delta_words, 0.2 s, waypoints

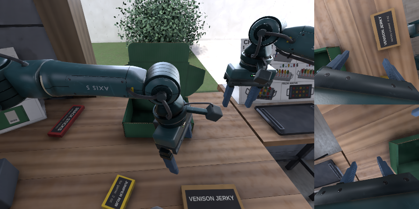R 250 286 377, -1 100 0, -100 -1 4, 60. L 64 338 240, 26 97 1, -44 13 -89, 100. Base. Camera 449, 0 61 79, 100 0 0

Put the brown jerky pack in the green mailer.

R down 1 tipaway 0 L right 41 down 2 near 47 tipnear 6 ccw 14 tipright 5 open 6 B500500500
